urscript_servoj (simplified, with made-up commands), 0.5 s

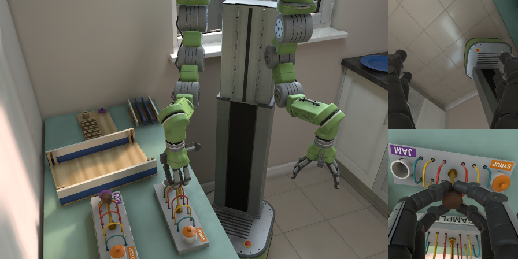R joints -15 31 20 59 125 142 90, 603 -58 162, 0 1 -100, 65 76 1, 1, tips 19 -9 145, 18 8 145, -18 10 145, -18 -12 145. L joints 32 -31 67 74 56 -143 114, 370 378 127, 0 0 -100, 0 -100 0, 126, tips 18 74 147, 18 -74 147, -18 -74 147, -18 74 147. Torso joints 839. Base. Camera 1428 335 974, -78 -31 -55, -36 93 -1
right: servoj([-0.2571, 0.5430, 0.3466, 1.0310, 2.1818, 2.4746, 1.5664])
right: rq_move(253)
right: set_thumb([0.019, -0.009, 0.145])
right: set_index([0.018, 0.008, 0.145])
right: set_middle([-0.018, 0.010, 0.145])
right: set_ring([-0.018, -0.012, 0.145])
left: servoj([0.5566, -0.5406, 1.1760, 1.2886, 0.9760, -2.4898, 1.9900])
left: rq_move(0)
left: set_thumb([0.018, 0.074, 0.147])
left: set_index([0.018, -0.074, 0.147])
left: set_middle([-0.018, -0.074, 0.147])
left: set_ring([-0.018, 0.074, 0.147])
set_torso([0.839])
set_base([0.000, 0.000, 0.0000])

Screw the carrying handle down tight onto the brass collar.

right: servoj([-0.2552, 0.6112, 0.1878, 1.1277, 2.1616, 2.5053, 2.6257])
right: rq_move(255)
right: set_thumb([0.019, -0.002, 0.141])
right: set_index([0.018, -0.004, 0.139])
right: set_middle([-0.018, -0.005, 0.139])
right: set_ring([-0.018, 0.003, 0.139])
left: servoj([0.5563, -0.5387, 1.1765, 1.2861, 0.9764, -2.4906, 1.9910])
set_base([0.000, 0.000, -0.0003])
